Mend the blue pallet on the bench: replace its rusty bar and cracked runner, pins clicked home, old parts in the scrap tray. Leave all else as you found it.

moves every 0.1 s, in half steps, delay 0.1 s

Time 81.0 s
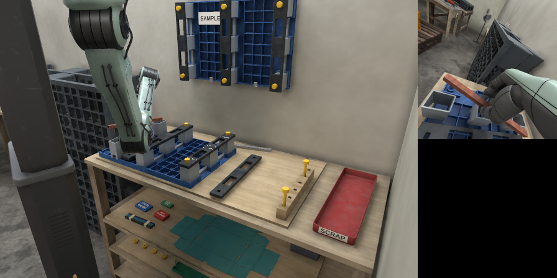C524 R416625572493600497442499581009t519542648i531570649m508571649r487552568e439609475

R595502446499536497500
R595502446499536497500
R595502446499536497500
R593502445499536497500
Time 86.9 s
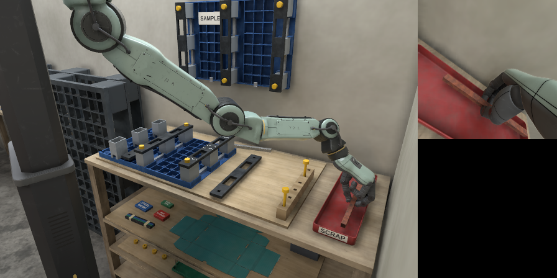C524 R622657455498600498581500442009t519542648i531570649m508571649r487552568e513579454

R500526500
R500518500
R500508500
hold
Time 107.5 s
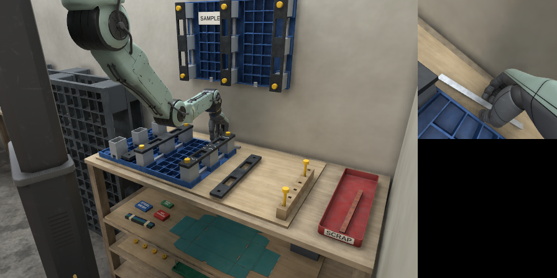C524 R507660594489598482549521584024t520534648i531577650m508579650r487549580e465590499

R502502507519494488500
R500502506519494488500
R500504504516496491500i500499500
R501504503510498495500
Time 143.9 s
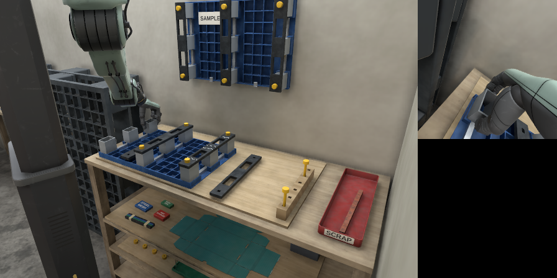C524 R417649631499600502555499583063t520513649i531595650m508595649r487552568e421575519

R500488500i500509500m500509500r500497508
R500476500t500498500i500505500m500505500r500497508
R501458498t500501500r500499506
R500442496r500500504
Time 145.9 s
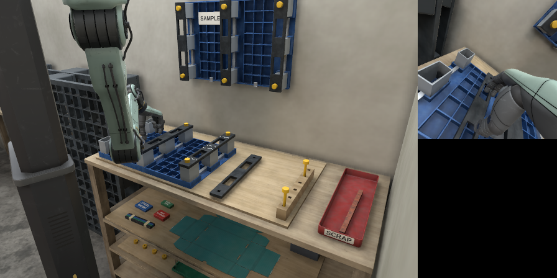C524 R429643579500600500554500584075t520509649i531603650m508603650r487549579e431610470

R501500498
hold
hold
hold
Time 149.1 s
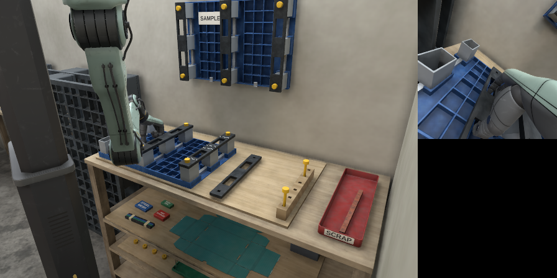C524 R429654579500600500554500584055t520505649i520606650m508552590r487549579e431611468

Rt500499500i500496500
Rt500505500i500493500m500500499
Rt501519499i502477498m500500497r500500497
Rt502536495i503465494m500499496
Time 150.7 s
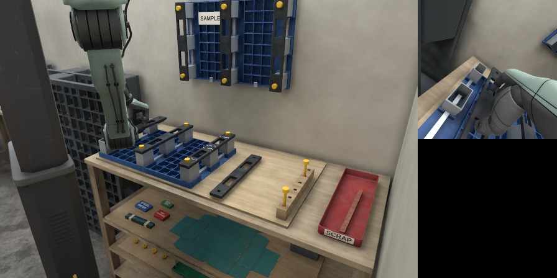C524 R408635593501600500555500584047t519511649i519599650m508554576r486551568e419601488

R448484532
R466504522
R483516511t501525497i502476497
R495514502
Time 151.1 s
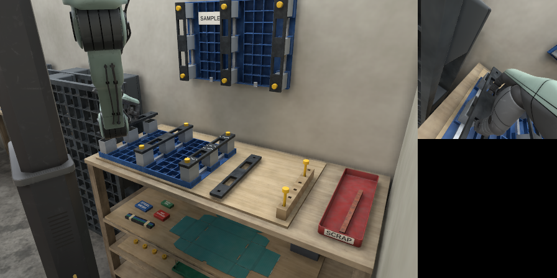C524 R398634599501600500554500584047t520510649i520599650m508554576r486551567e415597494

R500504500
hold
hold
hold
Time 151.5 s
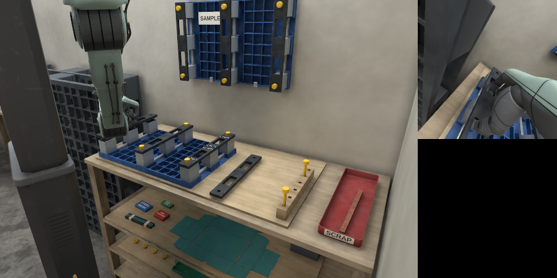C524 R397636600500600500554500584047t520510649i519599650m508554576r486551567e415597494

R502502501t502537494i505465493
R501508503t502540493i505462492
R500512500t502542492i505460491
R500514500
R501518498
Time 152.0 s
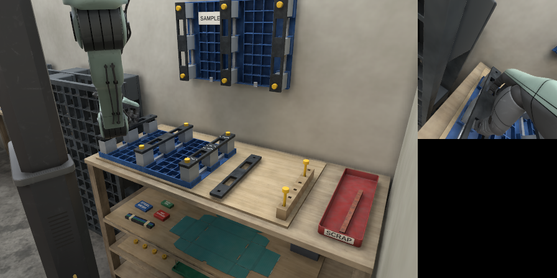C524 R397638600500600500554500584046t519511649i520599650m508554576r486551567e415597493

R501522496
R502524494498498499500
R502526494
hold
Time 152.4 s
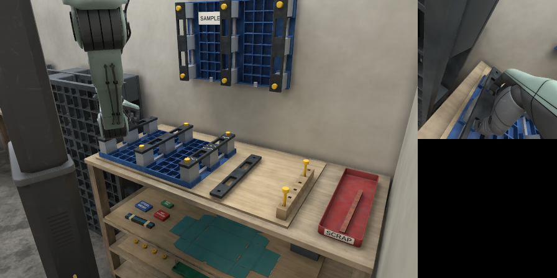C524 R397641600500600500554500584046t519511649i519599650m508554576r486551567e415597493

R501524496498500499500t503540493i505461492
R501520496
R501514496
R501514498
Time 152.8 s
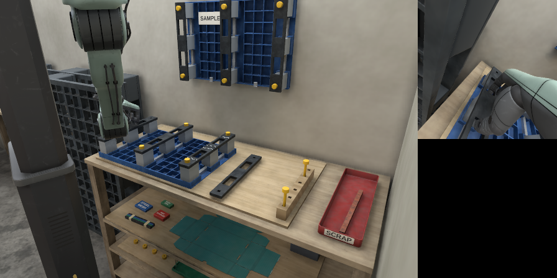C524 R397641600500600500554500584046t520511649i520599650m508554576r486551567e415597493

R501512498
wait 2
R501506498t501520498i502480498
R500500500500500500500t500501500i500500501
Rt500499500i500501500
R500500500
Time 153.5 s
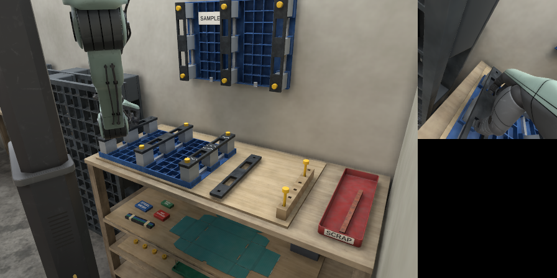C524 R397641600500600500554500584048t520510649i520600650m508554576r486551567e415597493

Rt501500500i500500499
Ri500501500
R500498500t500496500i500504500m500500501r500500501
R500496500t500492500i500509500m500499506r500498506
R500492500i500507500m500498509r501499506
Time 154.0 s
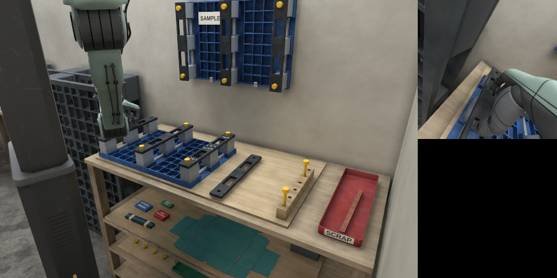C524 R397640600500600500554500584053t520507649i520604650m508554576r486551568e415597493

R500486500t500498500i500503500m500498509r501499506
R500476500m500500507r500499506
R503464499t500502500m500501505r500499506
R515444495r500499504
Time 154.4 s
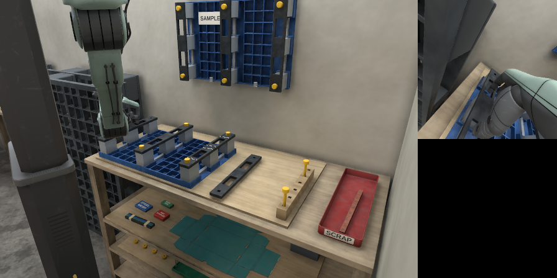C524 R397636600500600500554500584059t520503649i520609650m508552587r486549576e415597494

R531432490
R559448484r500500501
R584472476
R598486472
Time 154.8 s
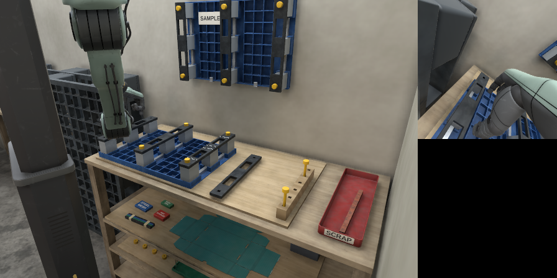C524 R410624597500600501554499584058t520503649i520609650m508553589r487549580e420599492

R602492472
R600494471
R600494471
R600494473500502500500
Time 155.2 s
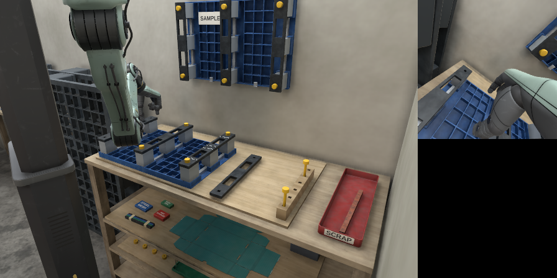C524 R429622591500600501554500584058t520503649i520609650m508553589r487549580e428603488

R600494473
R600494471
R600494471
R600494473
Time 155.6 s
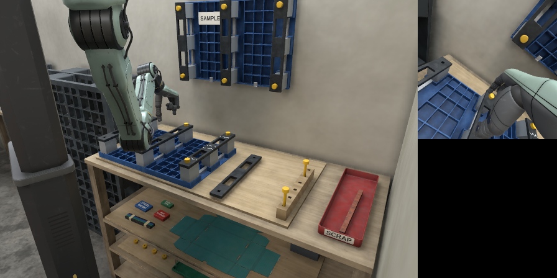C524 R455621584499600501555500584058t520503649i520609650m508553589r487549580e438606481

R600492473
R600492473
R600494471498502499500
R600494471
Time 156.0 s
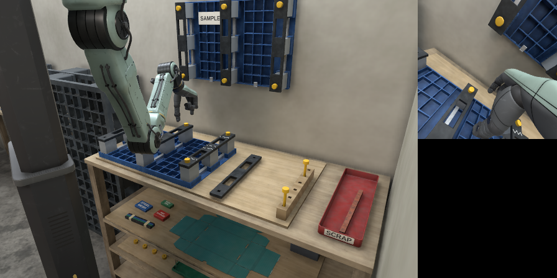C524 R474619579499600501555500584058t520503649i520609650m508553589r487549580e445607479

R600492473501502498500
R600492473
R600492473
R600494473
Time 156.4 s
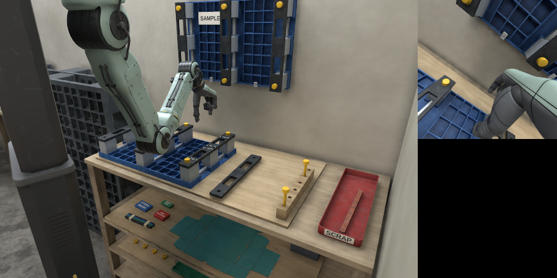C524 R497618572500600500555500583058t520503649i520609650m508553589r487549580e453606478

R598498472
R586512474
R572528480
R543538488
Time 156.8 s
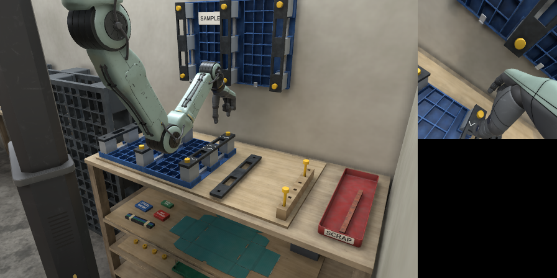C524 R517619567500600500555500583058t520503649i520609650m508553589r487549580e462604477

R517540494
R503528499
R500510500
R500502500500502500500
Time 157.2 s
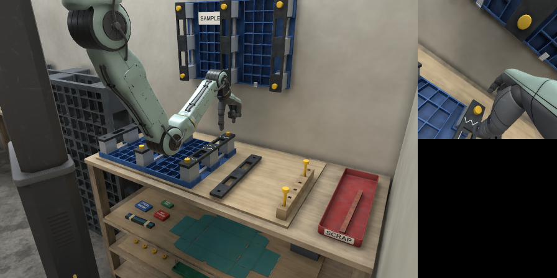C524 R521626566500600500556500583058t520503649i520609650m508553589r487549580e463605475

R500500500
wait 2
Rm500500501
Rt500496501i502505501m499501514
Rt500491500i506508501m498512537
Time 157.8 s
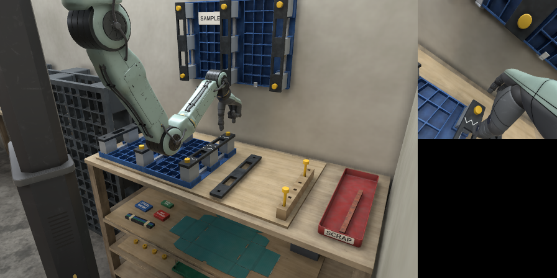C524 R521626566500600500556500583058t520503649i520609650m508553589r487549580e463605475

Rt500486499i508510500m499546554
Rt500488498i508511498m501562544
Ri505508498m502553521
Ri503505499m502533504
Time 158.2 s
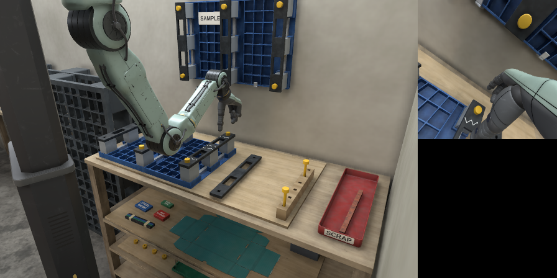C524 R521626566500600500556500583097t520490648i528620650m506592646r487549580e463605475

Rm501515500
hold
hold
Rt500502501
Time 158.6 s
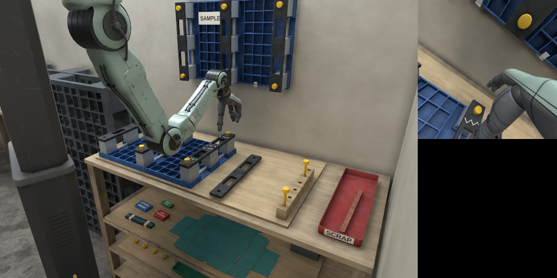C524 R521626566500600500556500583115t519487647i531625649m508625650r487549580e463605475

R500506500t500509502i500496501m500496500
R500512500t500512501i500493501m500493500
R500514500t500514501i500490501m500490500
R500514500t500510500i500490500m500489500
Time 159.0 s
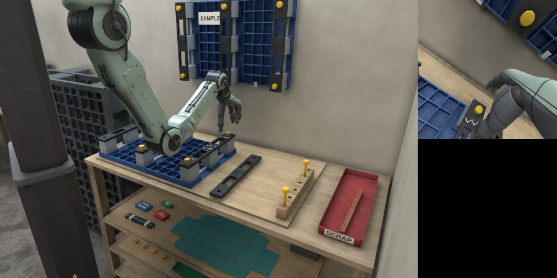C524 R521628566500600500556500583103t519497649i531619650m508620650r487549580e462606475

R500514500t500509500i500490500m500489500
R500514500t500510500i500490500m500489500
R501514498t500511500i500490500m500489500
R501512498t500510500i500490500m500489500
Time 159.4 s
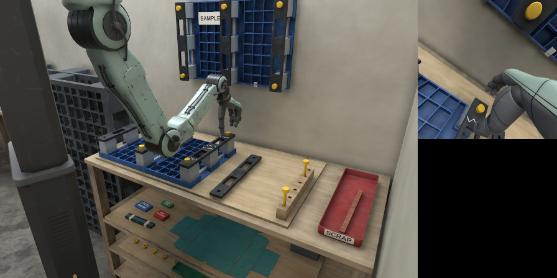C524 R521631566500600500556500583077t519510649i531606650m508606650r487549580e462606474

R500512500t500509500i500490500m500489500
R500512500t500508500i500490500m500489500
R500512500t500508500i500490500m500489500
R500510500t500509500i500490500m500489500
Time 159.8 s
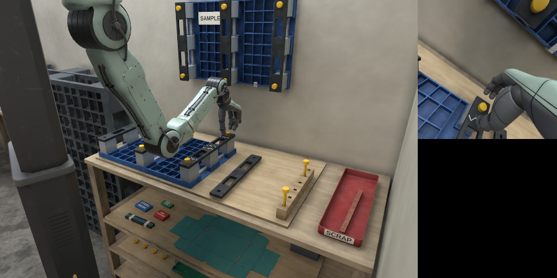C524 R521634566500600500556500583050t519522649i531592650m508590650r487549580e461607473

R500510500t500510500i500489500m500489500
R500510500t500510500i500489500m500489500
R500506500t500511500i500489500m500489500
R500504500t500511500i500489500m500489500
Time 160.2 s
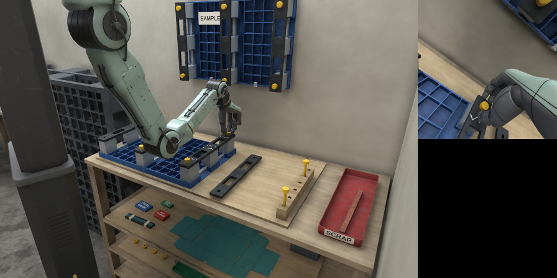C524 R521636566500600500556500583025t519534649i531578651m508576650r487549580e461607472

R500506500t500507499i500493499m500494499
R500510500t500503499i500494499m500496499
Rt501512496i499495498m499495497r500500499
R500510500t502522493i498491497m499491496r500500496
Rt503531489i498487495m499487494
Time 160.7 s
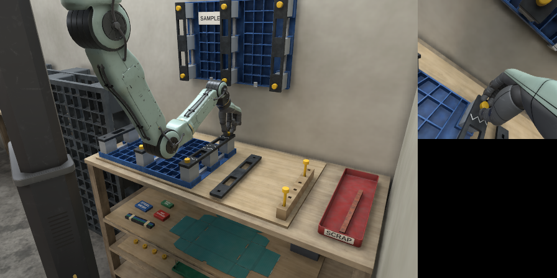C524 R521636566500600500556500583015t519537649i531571650m508571650r487549580e461607472

Rt503530489i498487495r500500496
Ri498486495m499487494r500500497
Rt503528489i497487495r500500497
Rt503526490i497488495m500488494r500501497
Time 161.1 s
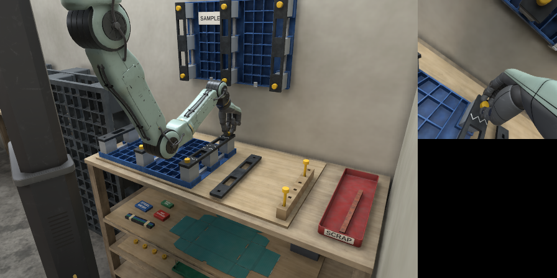C524 R521636565500600500556500583011t519540648i531570650m507570649r487549574e461607472

R500502500t503525491i497488496m500489495r500501497
R500496500t503524492i498488496r500501497
R499488502r500501497
R500478500t502523492r500501497
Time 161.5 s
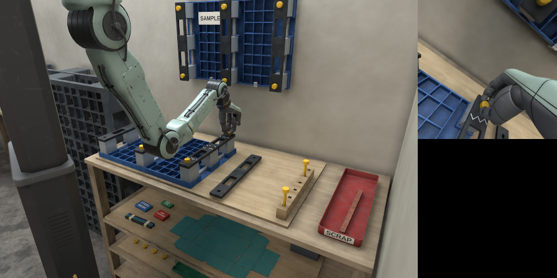C524 R521636565500600500556500583011t519540648i531571650m507570650r487550570e461607472

R502464501t502522493i498489496m500489495r500501498
R502448501t502520493m500490495
R500436500t502519493i498490496m500491496r500501499
R500428500t502518494i498491497
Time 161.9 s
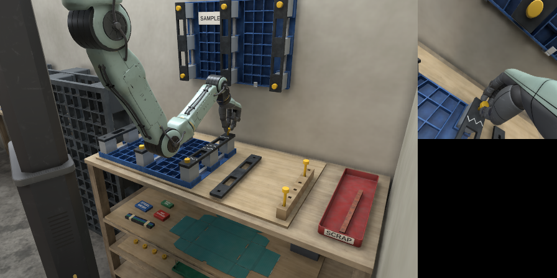C524 R521629566500600501556499583011t519540649i531570650m508570650r486551568e462606474

R500420500
R498416499t502520494i498490497
R484416496500496500500
R466424494500494500500
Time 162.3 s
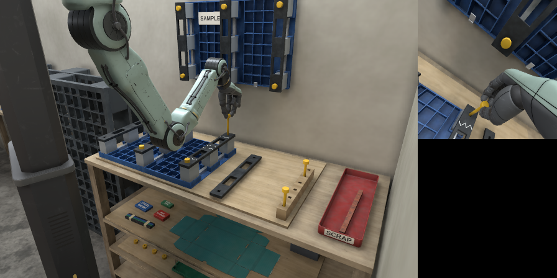C524 R521610565500600501556499583011t520540649i531570650m508570650r486552567e467601481

R436450493497490501500
R411480493497484501500
R395496495500482500500t501518494i497491496
R389502499500482500500t501517494m500492496
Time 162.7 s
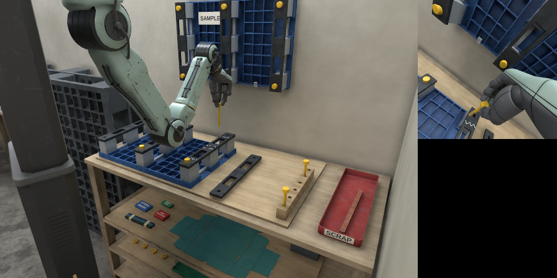C524 R508600564501600501550499587011t520540649i532570650m508570650r486552567e464602482

R390502508500480500500i498491497
R393502518499480502500t501518494i498490497m500491496
R394502527499480502500t502522493i498489496m499490495
R397500536501480503500i498488495m499489495
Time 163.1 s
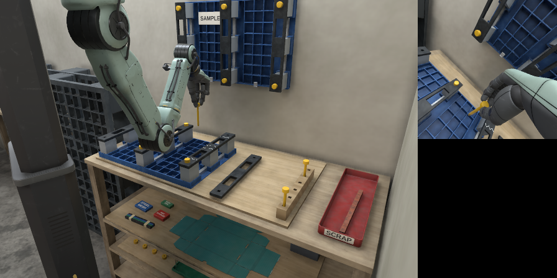C524 R481600567501600501535499594012t520540648i531571650m508570650r486552567e452605481

R400500544501482503500
R406500553502482501500i498489496
R411500561502482501500
R416500567502482501500
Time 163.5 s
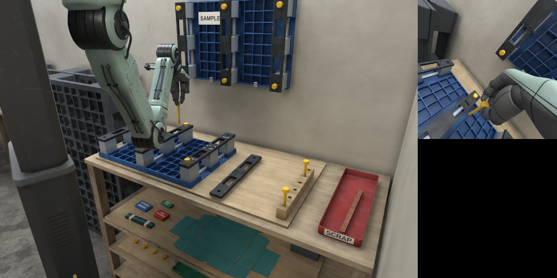C524 R462600575501600502523498597011t520540649i531570649m508570649r486552567e446604485

R421500575502484501500
R426500579502484501500
R431500583502484501500
R436500587502486501500
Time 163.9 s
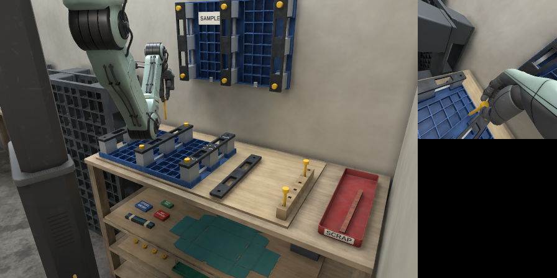C524 R442600594501600502508498600011t520540649i531570650m508570649r486552567e439597498

R441498591504486501500
R444498592504486501500
R448500594504488501500
R449502592504488501500
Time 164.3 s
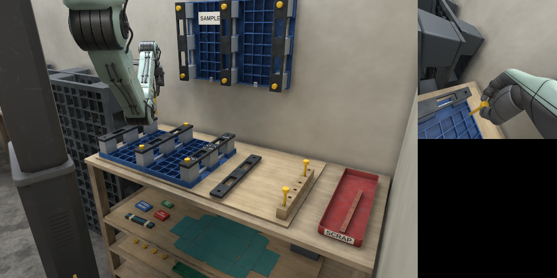C524 R430600612500600502499498600011t520540649i531570650m508570649r486552567e436589507

R456516584504490501500
R464532570504492501500
R478542543504494501500
R493542519
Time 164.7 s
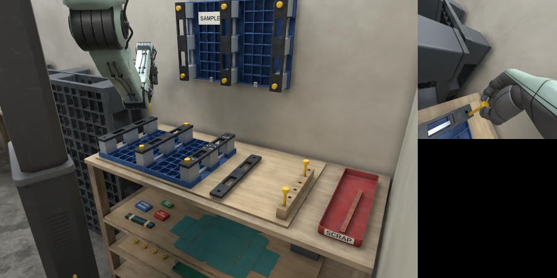C524 R420604630500600502491498600011t520540649i531570650m508570649r486552567e432577518

R500528504
R502512501
hold
Rt501521493m500490495
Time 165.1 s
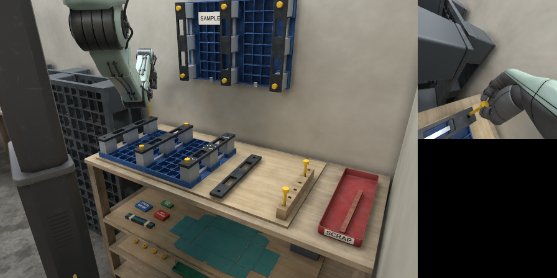C524 R418610632499600504490496599011t520540649i531570650m508570649r486552567e432578518

hold
hold
hold
hold
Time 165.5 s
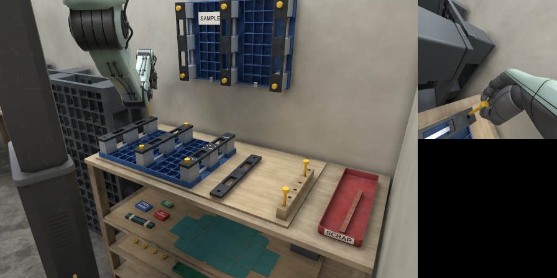C524 R418610633499600504490496599011t519540648i531570650m508570650r486552567e432578518

R503500499
hold
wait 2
R500502500499500497500
R500502500497500497500
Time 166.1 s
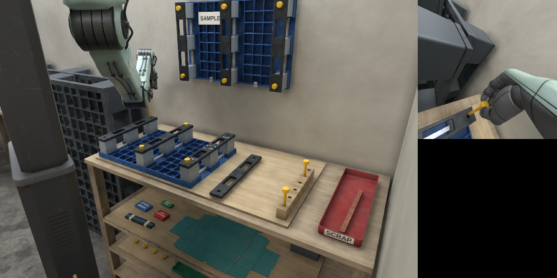C524 R419610632499600504490496599011t519540648i531570650m508570650r486552567e432578518

R499502502495500496500
R499504502496500494500
R500508500
R500512500
